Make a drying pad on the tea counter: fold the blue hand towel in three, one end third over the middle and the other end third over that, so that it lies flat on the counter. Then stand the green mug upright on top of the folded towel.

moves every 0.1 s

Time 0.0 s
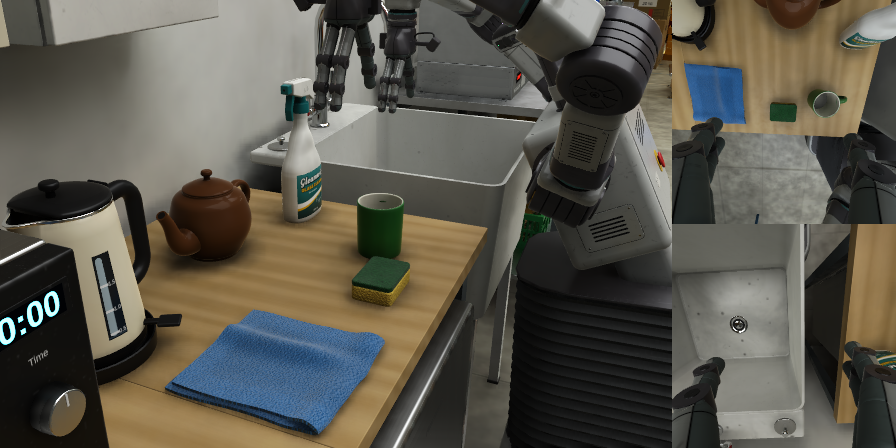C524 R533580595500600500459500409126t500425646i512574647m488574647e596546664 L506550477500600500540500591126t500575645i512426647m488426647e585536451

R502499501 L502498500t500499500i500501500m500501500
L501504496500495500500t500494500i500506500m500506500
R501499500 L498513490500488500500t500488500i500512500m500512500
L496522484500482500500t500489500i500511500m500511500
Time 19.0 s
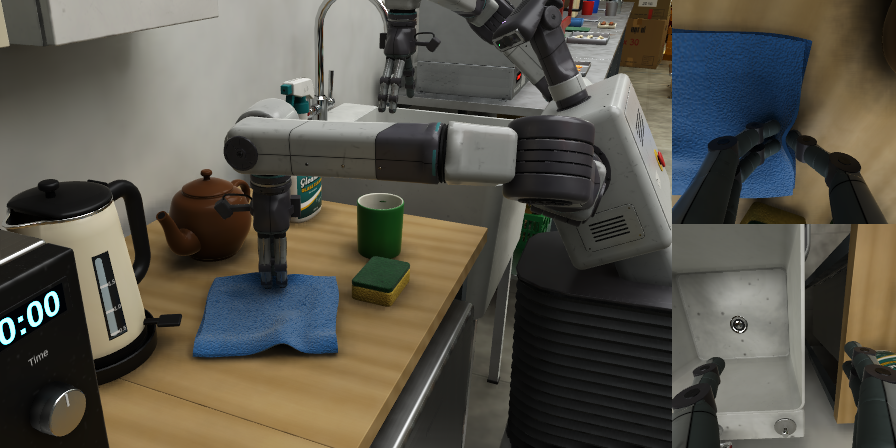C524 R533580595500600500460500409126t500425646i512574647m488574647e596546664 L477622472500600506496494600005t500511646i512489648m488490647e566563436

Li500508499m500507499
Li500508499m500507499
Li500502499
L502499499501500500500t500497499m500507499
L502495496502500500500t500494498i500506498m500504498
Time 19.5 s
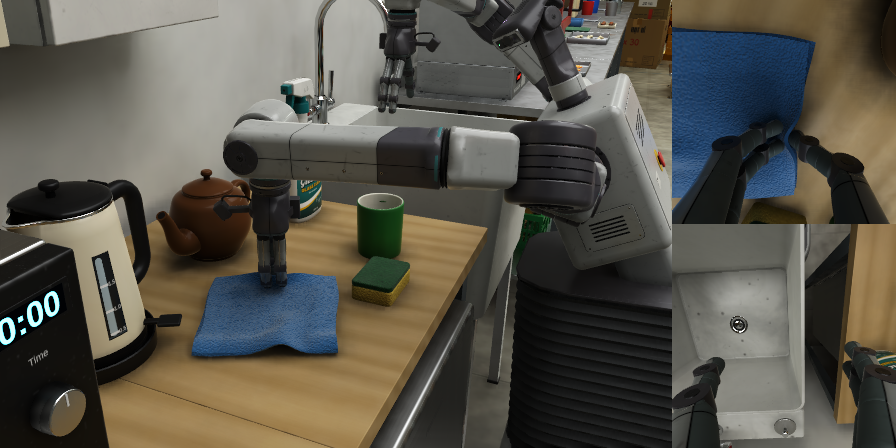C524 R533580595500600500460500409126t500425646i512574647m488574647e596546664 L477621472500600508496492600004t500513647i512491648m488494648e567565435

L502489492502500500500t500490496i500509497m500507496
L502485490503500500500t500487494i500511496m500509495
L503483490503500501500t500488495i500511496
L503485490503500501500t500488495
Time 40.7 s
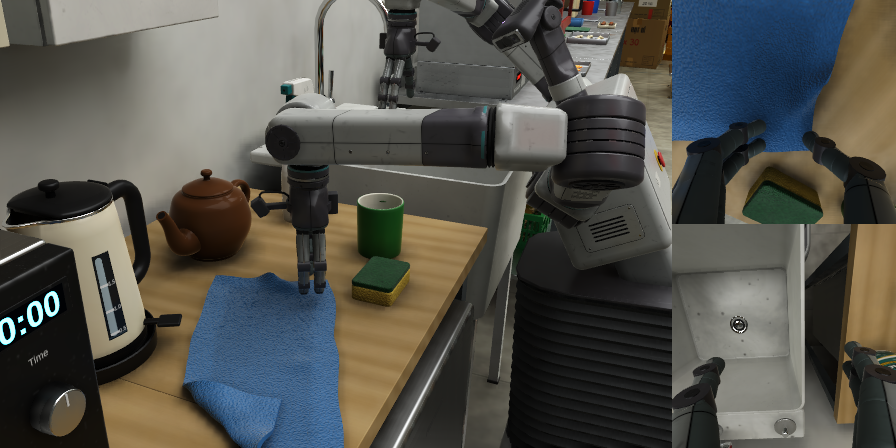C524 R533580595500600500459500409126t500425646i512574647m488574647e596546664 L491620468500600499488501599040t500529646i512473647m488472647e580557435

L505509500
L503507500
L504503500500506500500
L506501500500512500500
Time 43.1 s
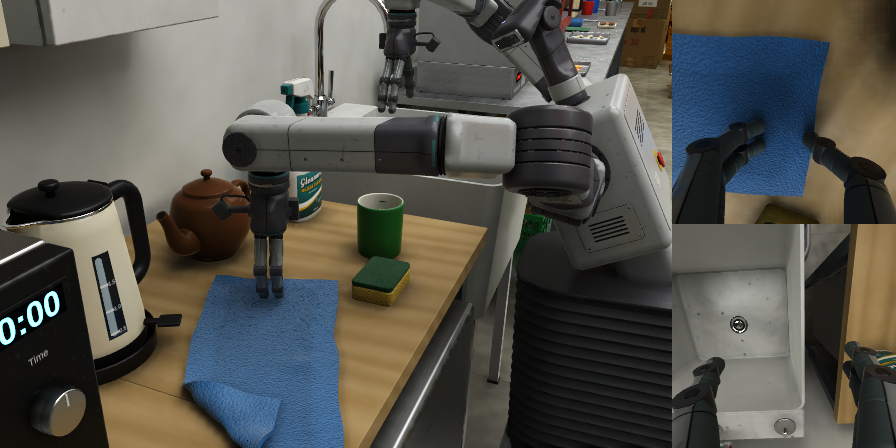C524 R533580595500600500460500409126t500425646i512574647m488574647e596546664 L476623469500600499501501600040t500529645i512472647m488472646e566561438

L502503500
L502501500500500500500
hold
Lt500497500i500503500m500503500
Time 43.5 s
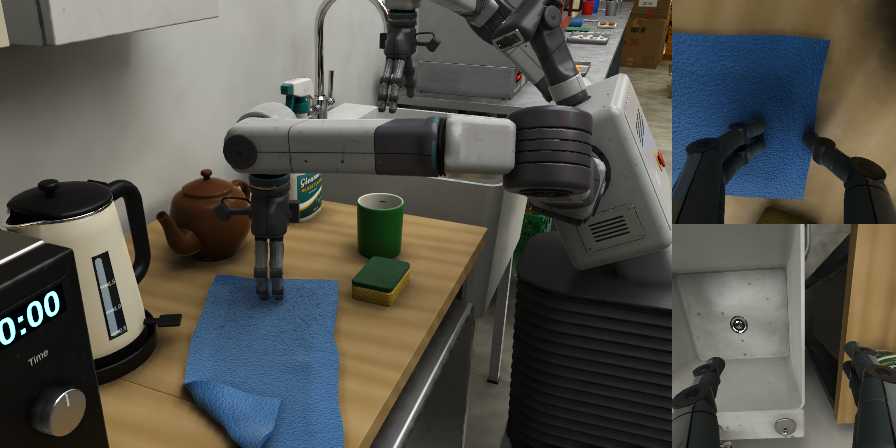C524 R533580595500600500460500409126t500425646i512574647m488574647e596546664 L477623469499600498501502600040t500529645i512472647m488472646e566561438

Lt500495500i500506500m500505500
hold
Lt500495500i500506500m500505500
Lt500495500i500506500m500505500
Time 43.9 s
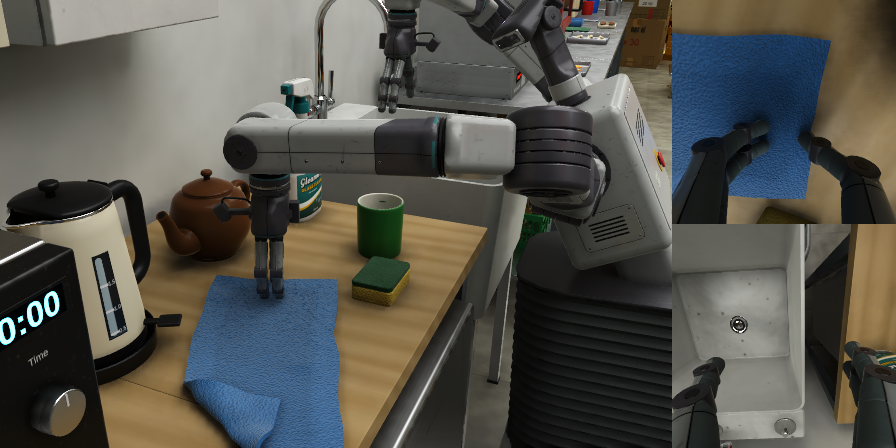C524 R533580595500600500460500409126t500425646i512574647m488574647e596546664 L477623469499600498501502600030t500524645i512477647m488477646e566561438

Li500506500
Lt500495500i500506499m500504500
Lt500495500i500506499m500504500
Lt500495500i500506500m500504500
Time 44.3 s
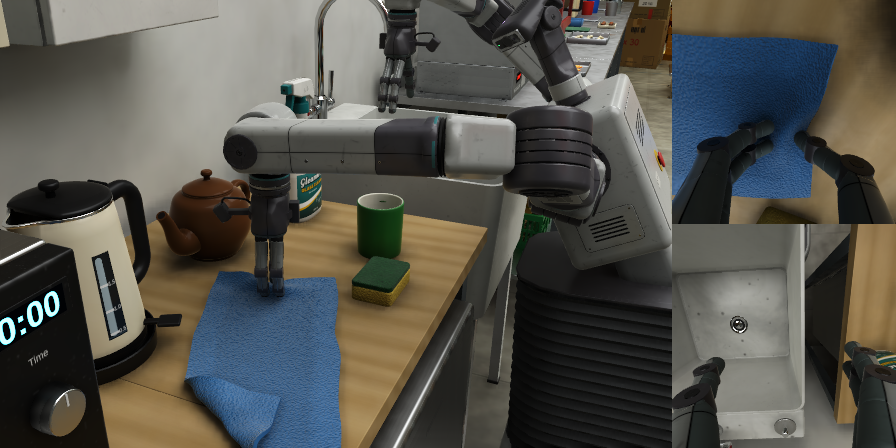C524 R533580595500600500460500409126t500425646i512574647m488574647e596546664 L477623469499600498501502600021t500519646i512482647m488482646e566561438

Lt500495500m500504500
Lt500495500i500505500m500504501
Lt500494500i500506500m500504501
Lt500494499i500506499m500504500
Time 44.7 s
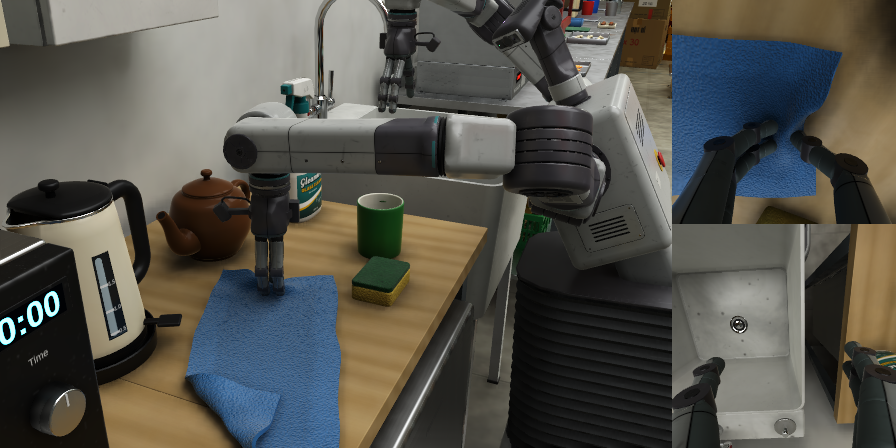C524 R533580595500600500460500409126t500425646i512574647m488574647e596546664 L477623469499600498501502600012t500515646i512486647m488485647e566561438

Lt500494499i500507499m500505500
Lt500494499i500507499m500505500
Lt500494500
Lt500499499i500506499m500505500
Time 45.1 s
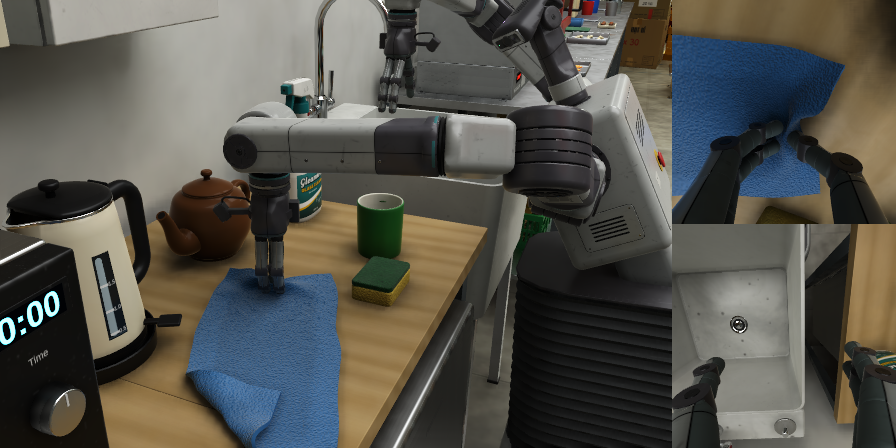C524 R533580595500600500460500409126t500425646i512574647m488574647e596546664 L477623469500600499501501600005t500512647i512492647m488489647e566561438

Lt500500499i500506500m500501500
Li500506500
Li500506500m500499500
Lt500496499i500503499m500501500
Lt500492497i500505497m500505499
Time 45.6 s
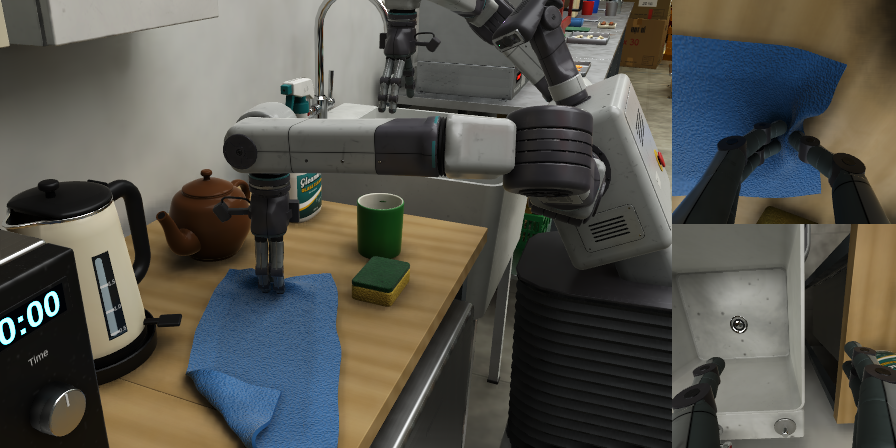C524 R533580595500600500460500409126t500425646i512574647m488574647e596546664 L477623469499600498501502600004t500513646i512495648m488490646e566561438

Lt500488495i500508495m500508497
Lt500488495i500509496m500508497
Li500509496
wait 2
L502500500
L502499500
hold
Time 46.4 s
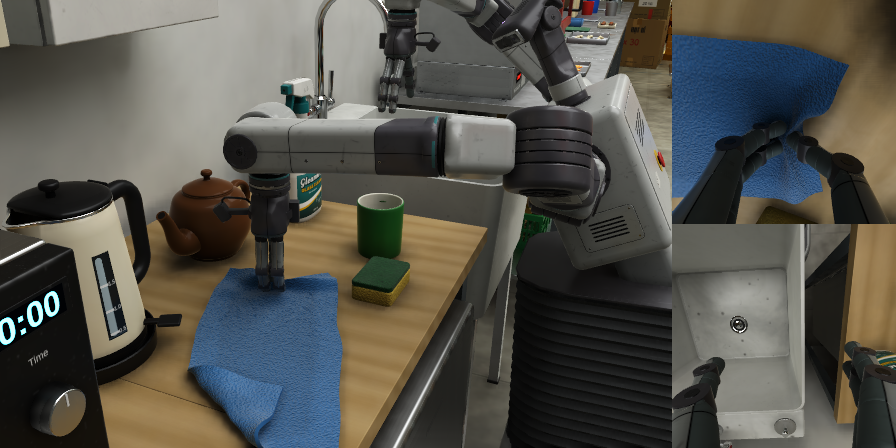C524 R533580595500600500460500409126t500425646i512574647m488574647e596546664 L477623469500600499501501600000t500511645i512495647m488493645e566561438

L502498500
hold
L502497500
hold
L502497500
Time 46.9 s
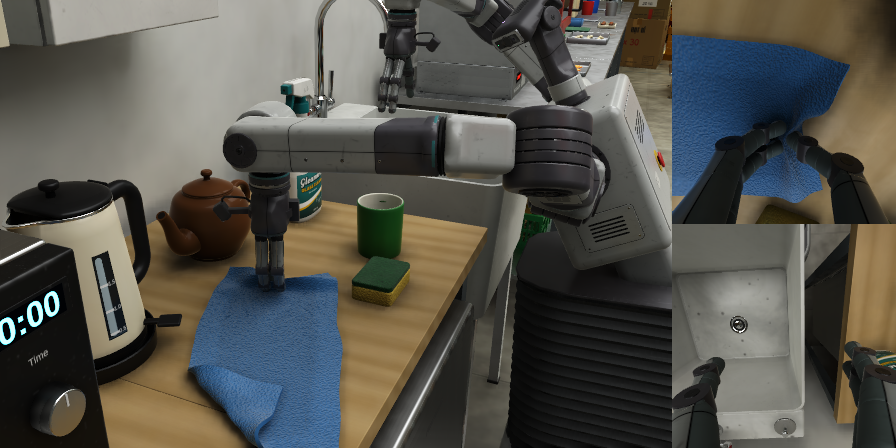C524 R533580595500600500460500409126t500425646i512574647m488574647e596546664 L477622469500600498501502600000t500511645i512495647m488493645e566561438

hold
L502497499
L501493497502500500500
L501489494505500500500
L502486492507500500500
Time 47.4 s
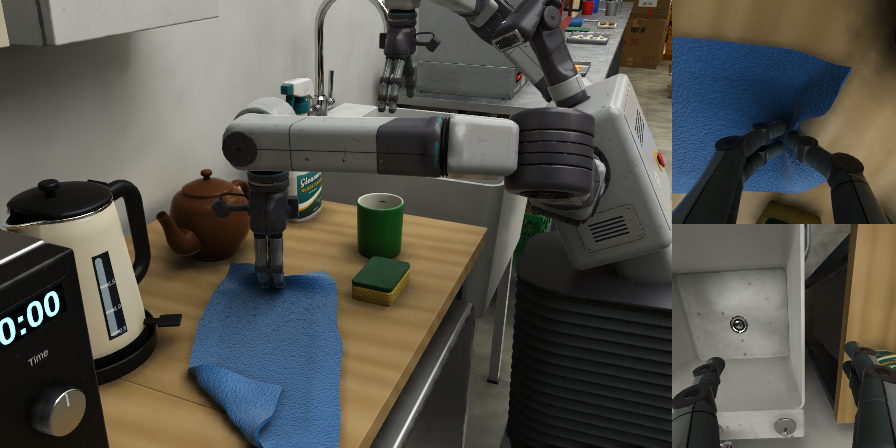C524 R533580595500600500460500409126t500425646i512574647m488574647e596546664 L477620468500600502501498600000t500511645i512495647m488493645e567562437

L502485490508500500500
L501484490507500500500
L501486492506500500500
L502492496
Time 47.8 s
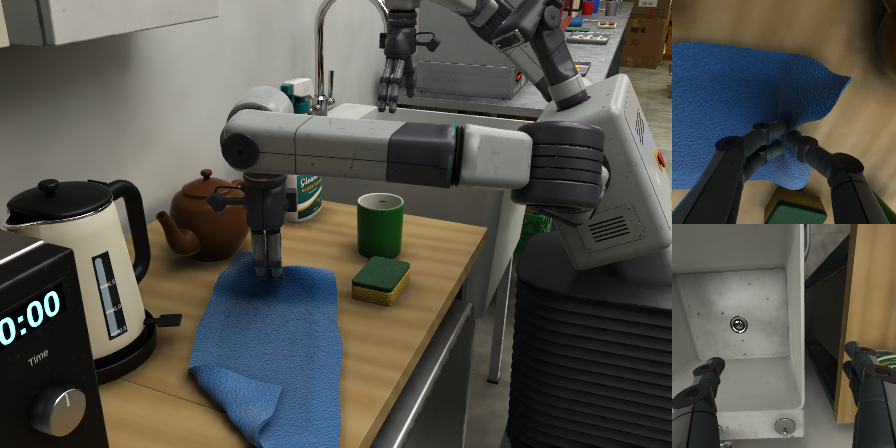C524 R533580595500600500460500409126t500425646i512574647m488574647e596546664 L476614464500599513501487599000t500511645i512495647m488494645e569565435

L502496499
L502498500500500500500
hold
hold
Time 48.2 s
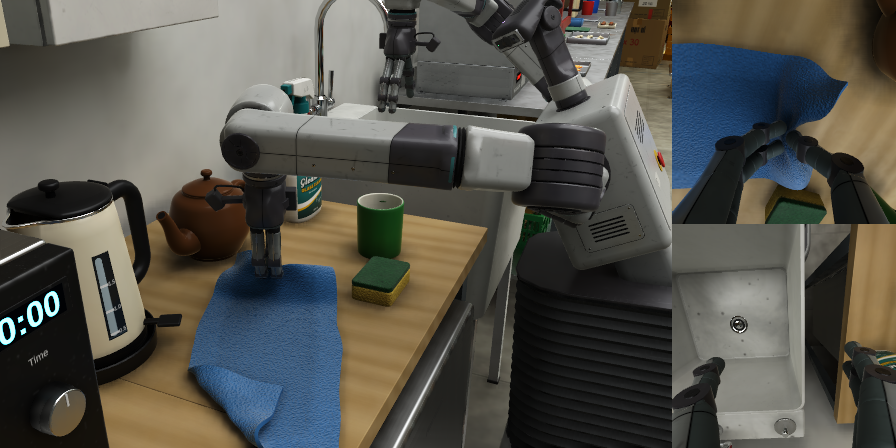C524 R533580595500600500460500409126t500425646i512574647m488574647e596546664 L477614464500599514501486599000t500511645i512495647m488494645e569565434

hold
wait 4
L502492495501499500500
L503485488503499500500
L504479481504498500500
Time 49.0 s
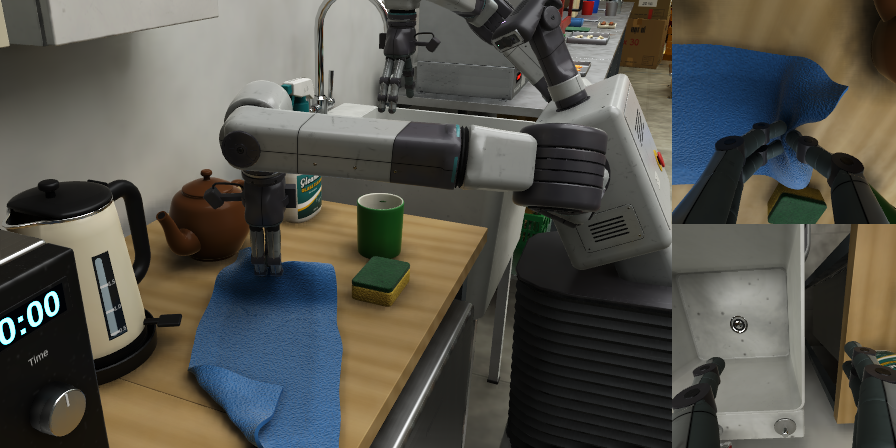C524 R533580595500600500460500409126t500425646i512574647m488574647e596546664 L477611461500599516500484599000t500511645i512495647m488494645e570565434

L504479477504497500500
L503483473505498500500
L503490470506499500500
L503500470506499500500
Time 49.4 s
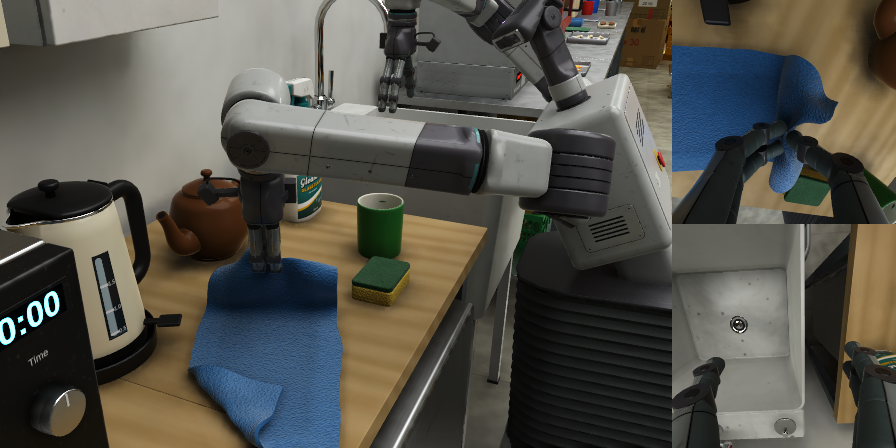C524 R533580595500600500460500409126t500425646i512574647m488574647e596546664 L478605450499597524497476597000t500511645i512495647m488494645e571567433

L502506472506499501500
L502511477506500500500
L503513481505500500500
L503514485504500500500
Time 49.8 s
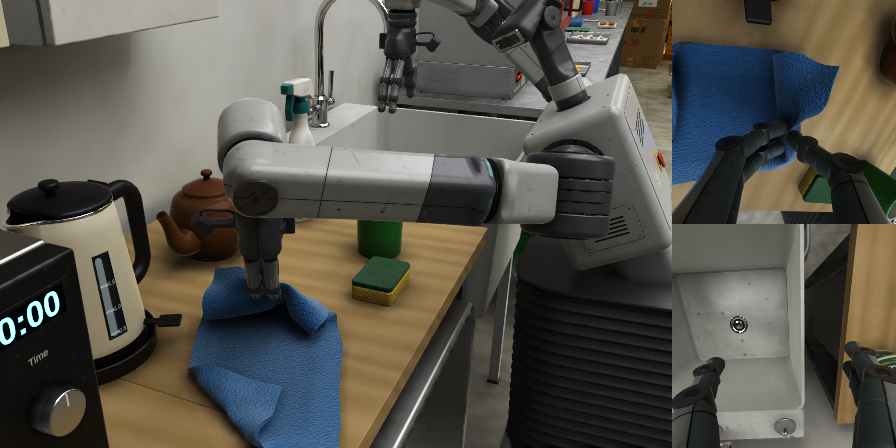C524 R533580595500600500460500409126t500425646i512574647m488574647e596546664 L478610439499595532496468595000t500511645i512495647m488494645e572572430

L502514488503500500500
L502512491503500500500
L502510492503500501500
L502505495t500493497i500504498m500501499
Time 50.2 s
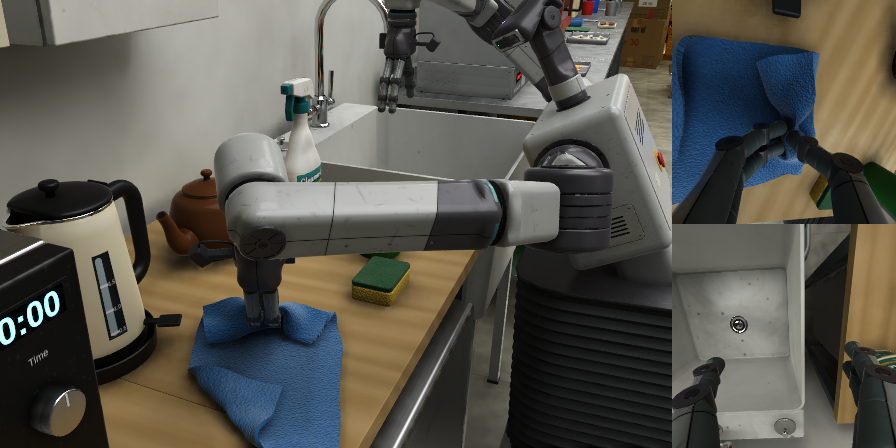C524 R533580595500600500460500409126t500425646i512574647m488574647e596546664 L478616434498593537497463593000t500511645i512495646m488494645e572575429

L502500497t500500499i500496499m500495501
L502496498t500505500i500490500m500491501
L502494498t500506500i500489500m500491501
L502492498m500494501
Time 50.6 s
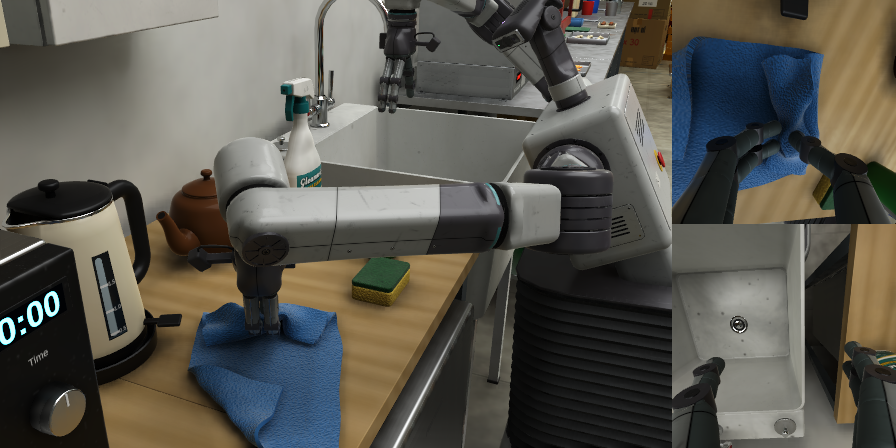C524 R533580595500600500460500409126t500425646i512574647m488574647e596546664 L478615433498593538497462593011t500515645i512487646m488487646e571576429

L502489498i500497500
L503485500499500500500
L502481503497500500500t500498500i500502500m500502500
L502485511491500500500t500496500i500504500m500505500
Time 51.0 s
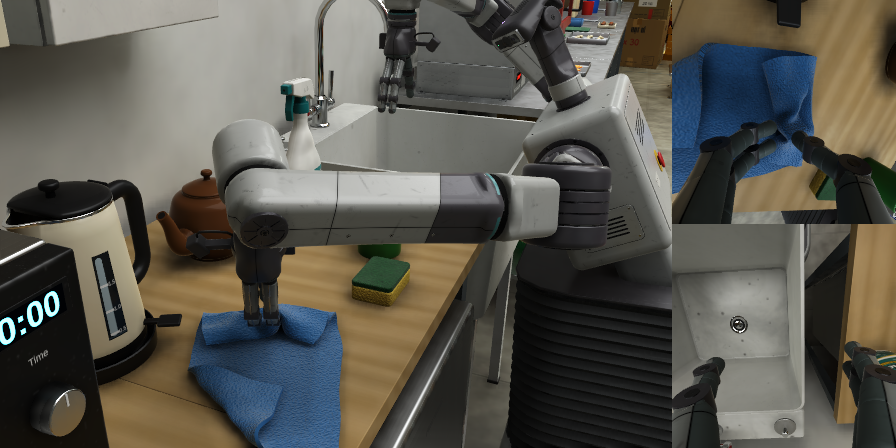C524 R533580595500600500460500409126t500425646i512574647m488574647e596546664 L478610432498593536497464593015t500517645i512484646m488485647e571574430

L502492518486500500500t500496500
L502496521484500500500t500496500i500504500m500505500
L501498520483500499500t500496500i500504500m500505500
L501498519484500499500t500496500i500504500m500505500
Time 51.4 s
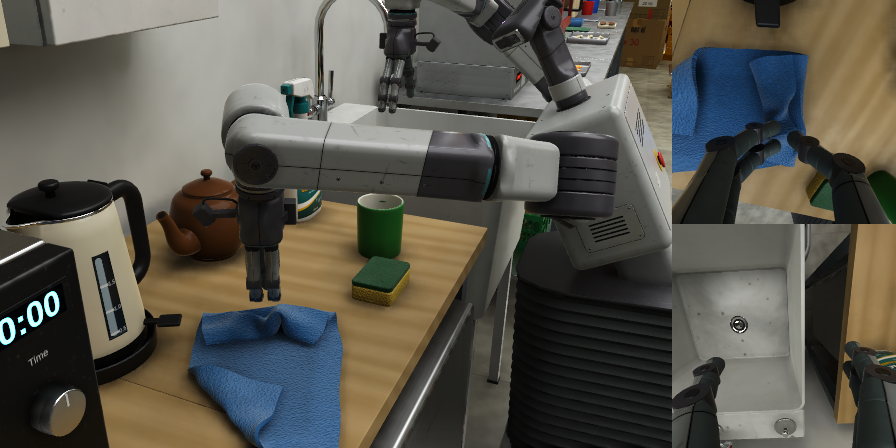C524 R533580595500600500460500409126t500425646i512574647m488574647e596546664 L478608440499599513496487599005t500512645i512489646m488490647e572565433

L501498518486500500500t500496500i500504500m500505500
L502498510492500501500t500496500i500504500m500504500
L502498503t500496500i500504500
Lt500499499i500501499m500502499
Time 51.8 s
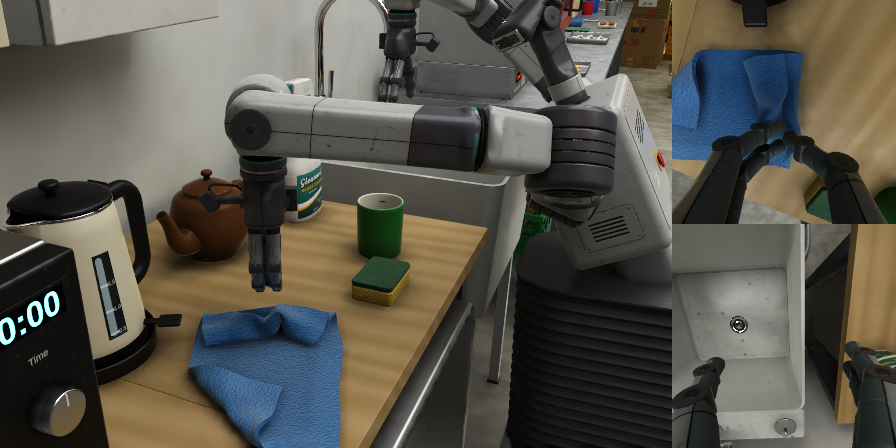C524 R533580595500600500459500409126t500425646i512574647m488574647e596546664 L478608444499600499496501600000t500507645i512493646m488495647e572560435

Lt500495498i500504499m500505498
L502498501500499500500t500494497i500504498
L502498502500492500500t500506501i500493501m500494501
L502498503500485499500t500527503i500473503m500478502
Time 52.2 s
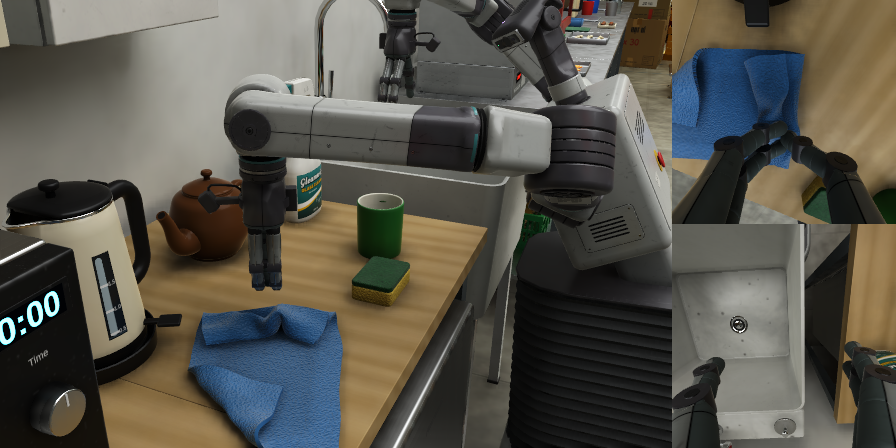C524 R533580595500600500460500409126t500425646i512574647m488574647e596546664 L478608445500600500491500600000t500506644i512494646m488496646e572560436

L502498503500482499500t500535502i500467502m500464501
L502498503500481500500t500534500i500467500
L502498503499481500500t500521498i500479498m500475498
L502498503499481499500
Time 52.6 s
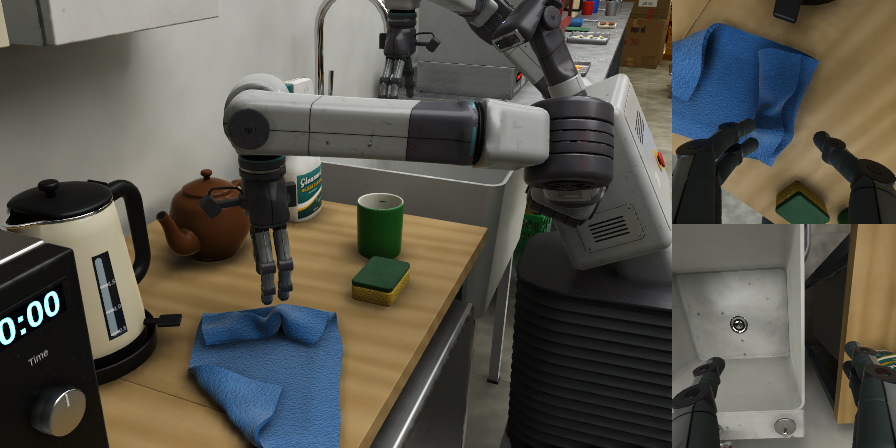C524 R533580595500600500460500409126t500425646i512574647m488574647e596546664 L478608446501600499464501593068t500544646i512458648m488461648e572558437

L502498503500481499500i500495499m500492499
L502499503500481500500
L502498503499481500500
L502498503499481500500
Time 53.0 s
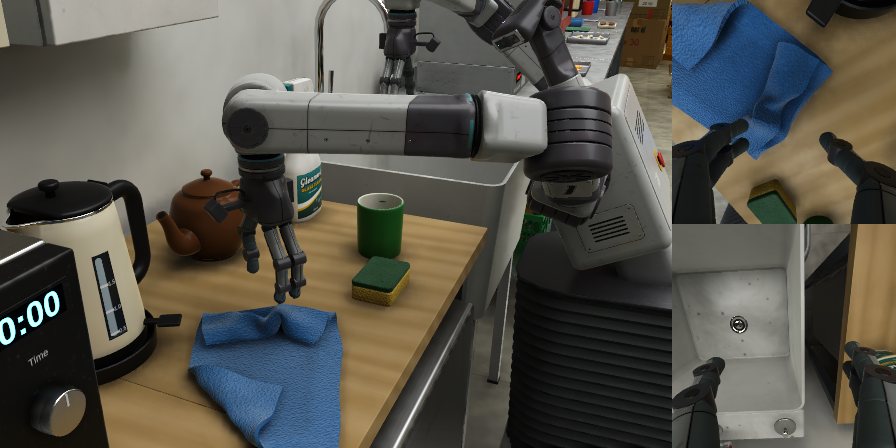C524 R533580595500600500460500409126t500425646i512574647m488574647e596546664 L478608447502600499439502579078t500548645i512454647m488453647e572555439

L502498503500482500500
L502499503500482499500
L502499503500482499500
L502498503499481500500
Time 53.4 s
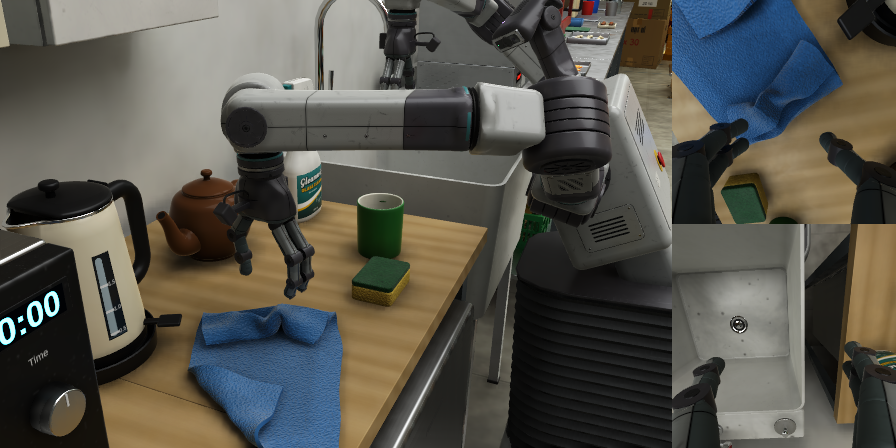C524 R533580595500600500460500409126t500425646i512574647m488574647e596546664 L478609448503600500419503559078t500548645i512453647m488453647e571553440

L502498504499481500500
L502498504500481499500
L502499503500481499500
L502501503500482500500
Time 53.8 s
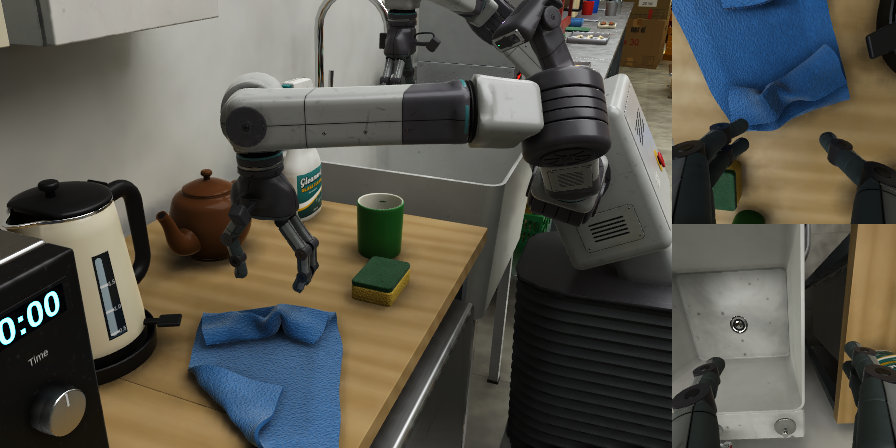C524 R533580595500600500460500409126t500425646i512574647m488574647e596546664 L478609449504600500406504533078t500548645i512453647m488453647e571551442

L502503503499482500500
L502503503499481499500
L501504504500481499500
L501505504500481500500
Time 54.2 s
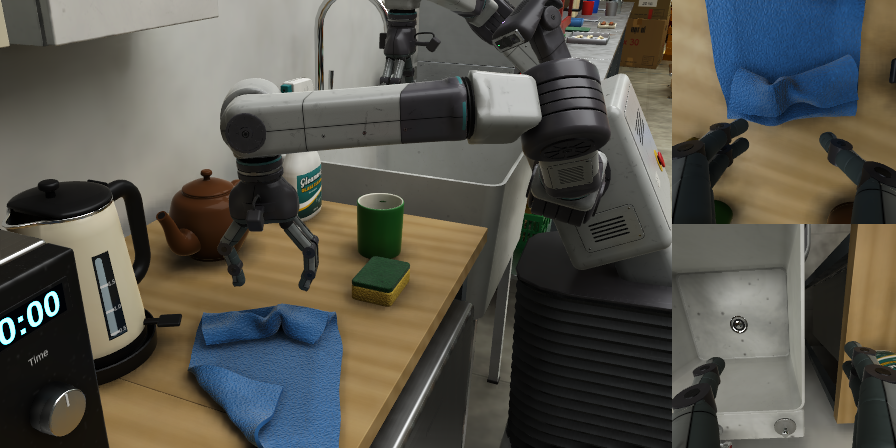C524 R533580595500600500460500409126t500425646i512574647m488574647e596546664 L478611451505600500400505505078t500548645i512453647m488453647e570549443

L502505503500481500500
L502504503499483500500e495495507
L502502502499490500500
L502499501500496500500
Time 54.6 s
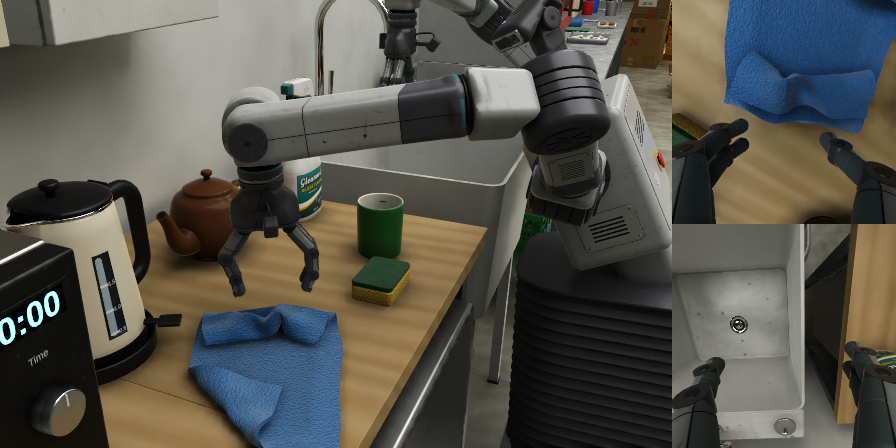C524 R533580595500600500460500409126t500425646i512574647m488574647e596546664 L478614452506600501402506482078t500548645i512453647m488453647e570547445

hold
hold
L501504501500501500500
L501510501
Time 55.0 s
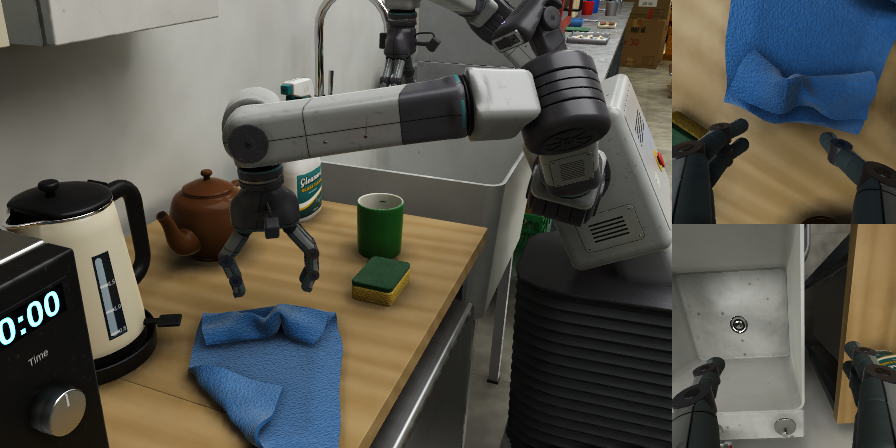C524 R533580595500600500460500409126t500425646i512574647m488574647e596546664 L478614452505600501402506481078t500548645i512453647m488453647e570548445

L501512500
L502509499
L502505495
L502501491t500502500i500498500m500498500
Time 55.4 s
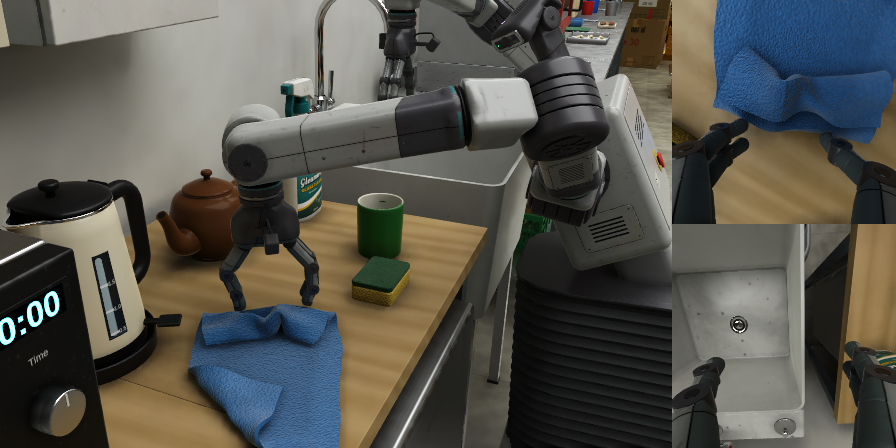C524 R533580595500600500460500409126t500425646i512574647m488574647e596546664 L478619451506600501402506482078t500548645i512453647m488453647e570549444

L502499488t500503500i500497500m500497500
L502499486t500502500i500498500m500498500
L502499484t500504500i500496500m500496500
L503499482t500502500i500498500m500498500
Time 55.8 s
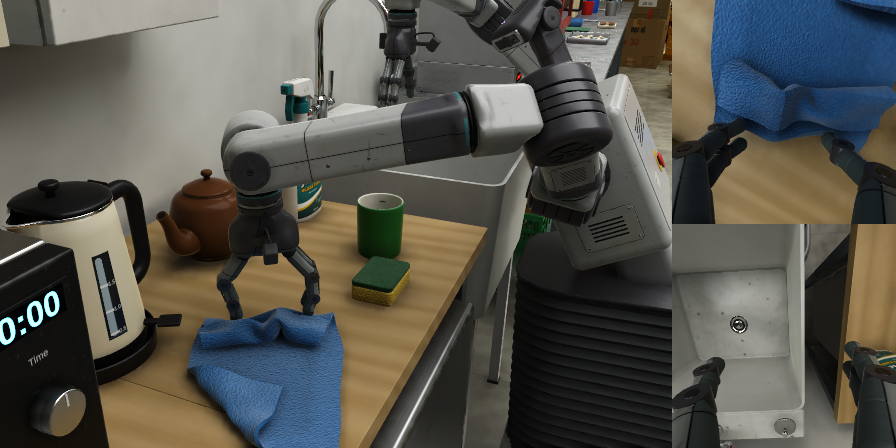C524 R533580595500600500460500409126t500425646i512574647m488574647e596546664 L479620445506600501402506482083t500551645i512451647m488451647e570551442

L503500482499500501500t500506500i500494500m500495500
L503500481499500502500t500503500i500498500m500498500
L503500481499500503500t500508500i500494500m500494500
L503500481t500503500i500499500m500498500
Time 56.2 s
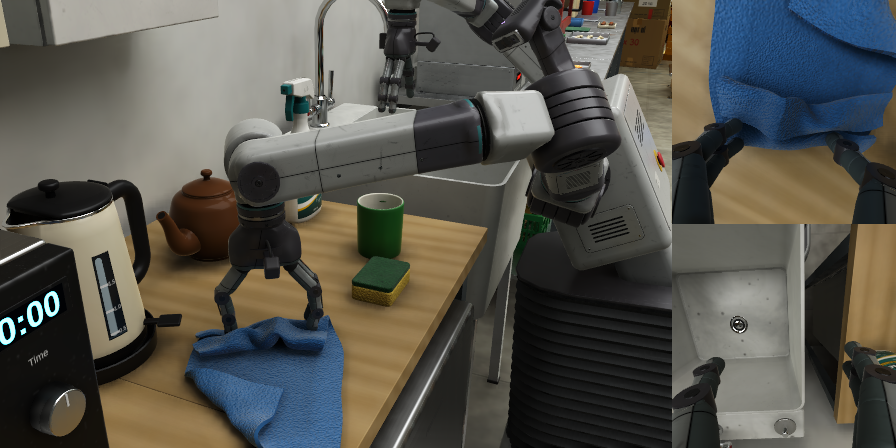C524 R533580595500600500460500409126t500425646i512574647m488574647e596546664 L479620436503600501402503482093t500556645i512446647m488447647e573552440

L503500480500500501500t500508499i500494500m500493500
L502498480500500501500t500503500i500498500m500498500
L502497480t500509499i500493500m500492500
L503495480i500493500
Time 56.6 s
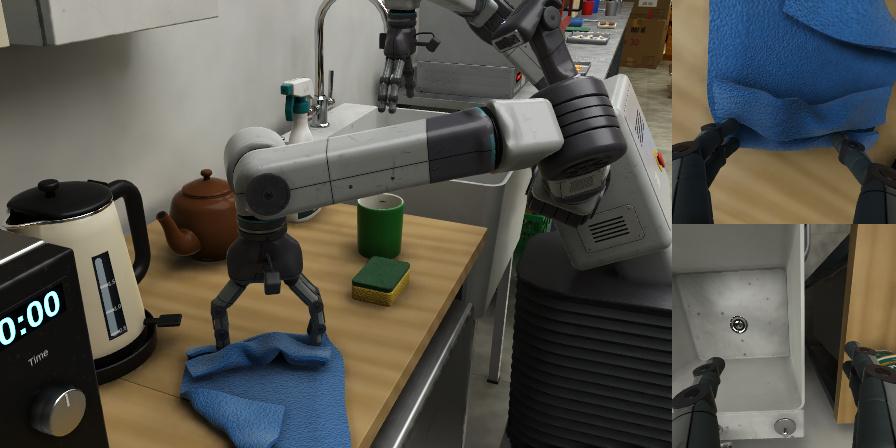C524 R533580595500600500460500409126t500425646i512574647m488574647e596546664 L480620427502600501402502482103t500562645i512442647m488442647e573554439

L502494482t500507499i500495500m500496500
L502492485
L502488488t500498501
L502484491t500495501i500501500
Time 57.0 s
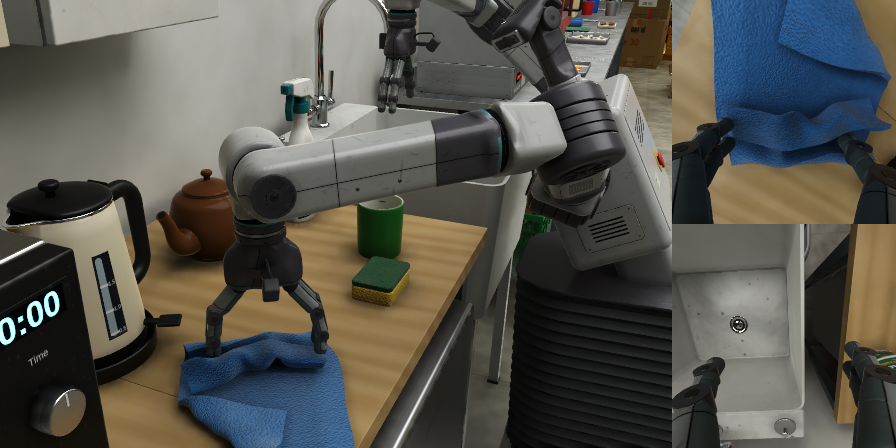C524 R533580595500600500460500409126t500425646i512574647m488574647e596546664 L480618420502600501402502482114t500568645i512437647m488438647e573555438

L502480496
L501479500
L501482501
L502487501
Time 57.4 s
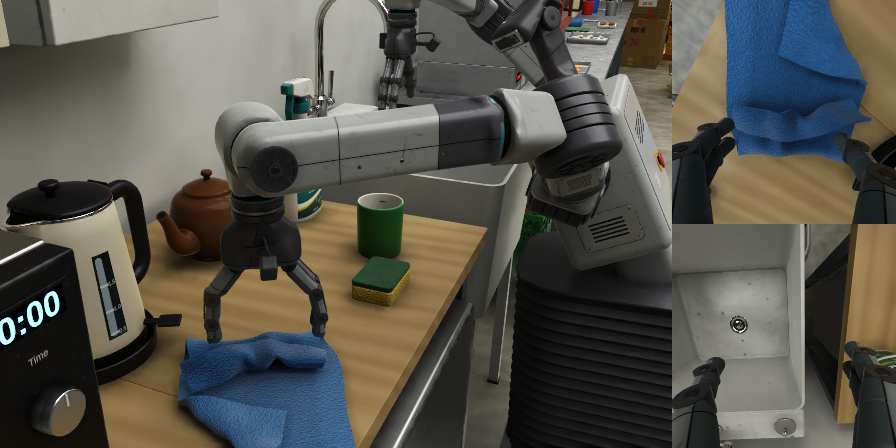C524 R533580595500600500460500409126t500425646i512574647m488574647e596546664 L480611419502600501402502482109t500564645i512438647m488438647e572553440

L502493500
hold
hold
L501498501
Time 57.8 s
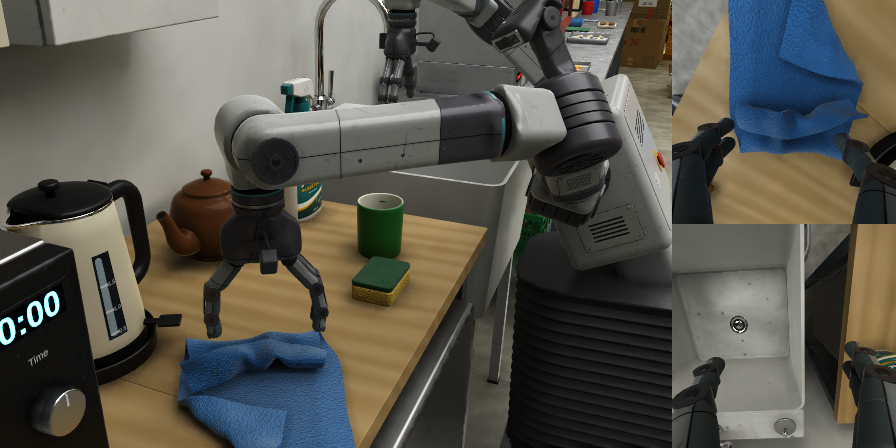C524 R533580595500600500460500409126t500425646i512574647m488574647e596546664 L480609419502600500402502482109t500564645i512438647m488438647e572553440

hold
hold
hold
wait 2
L502498491501500496500
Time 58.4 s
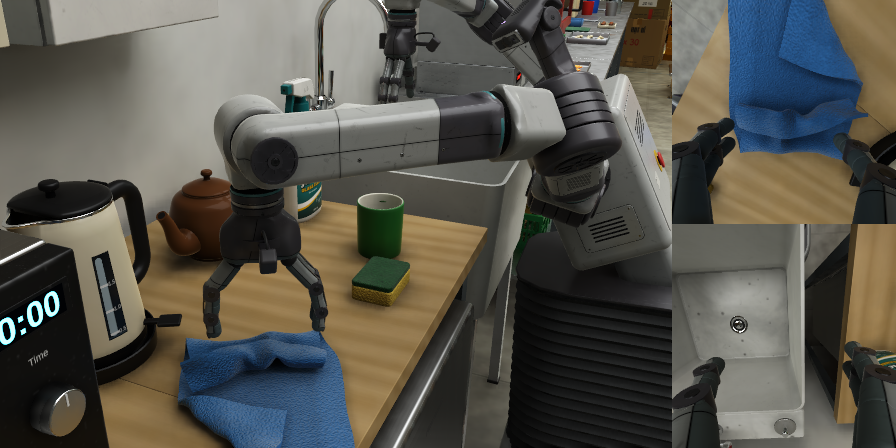C524 R533580595500600500460500409126t500425646i512574647m488574647e596546664 L480609419502600501402502482109t500564645i512438647m488438647e572553440

L501499482501500491500
L499502476502500489500
L499504474502500488500
L501508481501499491500
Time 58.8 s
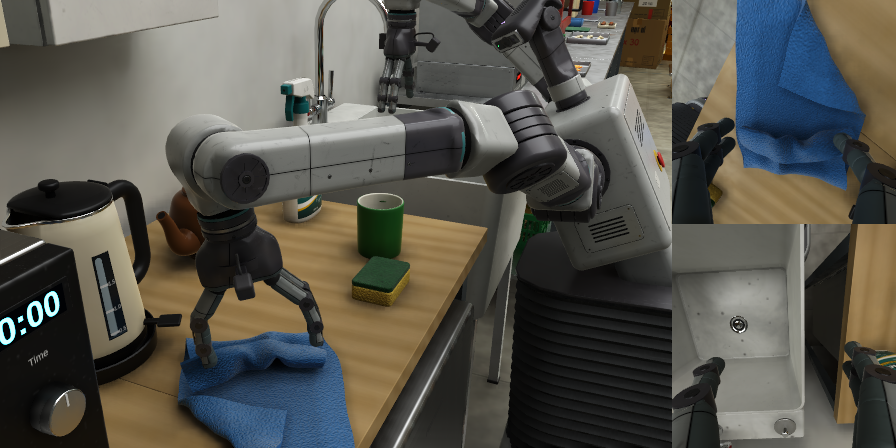C524 R533580595500600500460500409126t500425646i512574647m488574647e596546664 L480610409517598504403518482109t500564645i512438647m488438647e557559443

L502514491500499494500
L502516498500500497500
L501516502500500498500
L499510506500500499500
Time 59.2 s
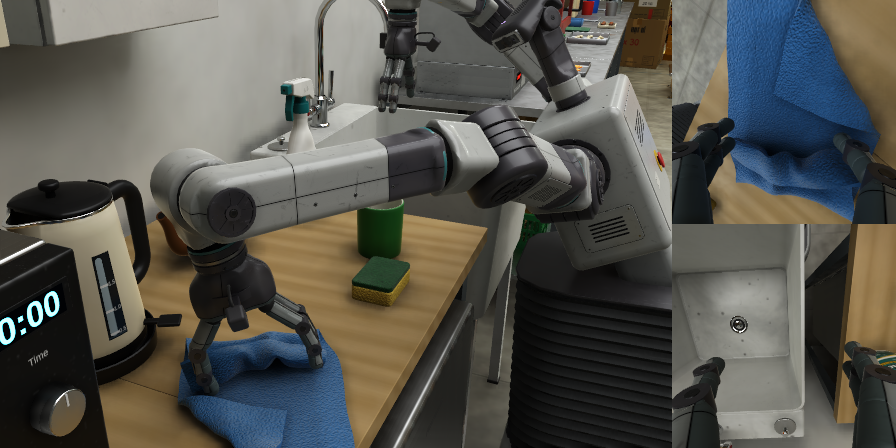C524 R533580595500600500460500409126t500425646i512574647m488574647e596546664 L479618407524597505405525481109t500564645i512438647m488438647e552564444

L497504511
L495499515
L495497515
L495498514
